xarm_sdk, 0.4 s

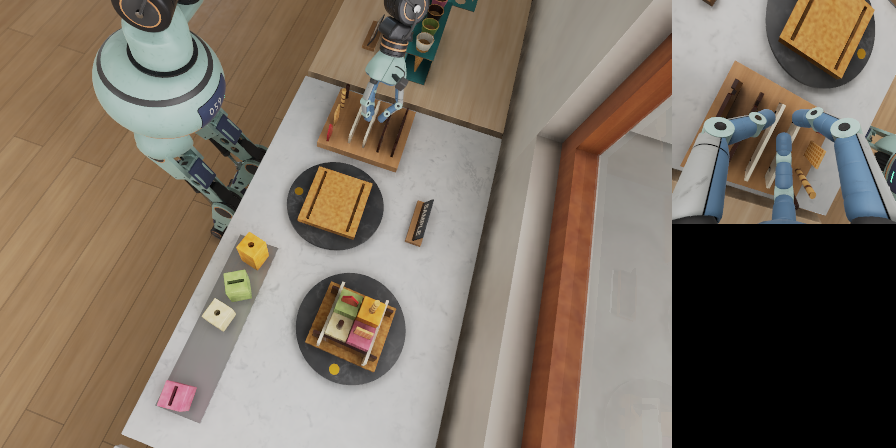R 505 25 947, 0 -45 -89, -100 0 0, 22, tips 0 -19 146, 16 9 146, -16 9 146. Base. Camera 574 -638 1734, -7 40 -91, 94 32 7
arm.set_servo_cartesian([505.1, 25.1, 946.8, -179.9, -27.0, -89.8])
arm.set_gripper_position(130)
arm.move_thumb(0.0, -19.2, 146.4)
arm.move_index(16.1, 9.4, 146.2)
arm.move_middle(-16.4, 9.2, 146.2)
base.move(0.0, 0.0, 0.0)

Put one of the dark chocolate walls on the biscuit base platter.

arm.set_servo_cartesian([504.5, 24.0, 947.1, -179.8, -27.0, -89.8])
arm.set_gripper_position(133)
arm.move_thumb(0.0, -19.0, 146.4)
arm.move_index(17.0, 9.1, 146.1)
arm.move_middle(-16.9, 9.3, 146.1)
base.move(23.8, 37.9, -0.7)
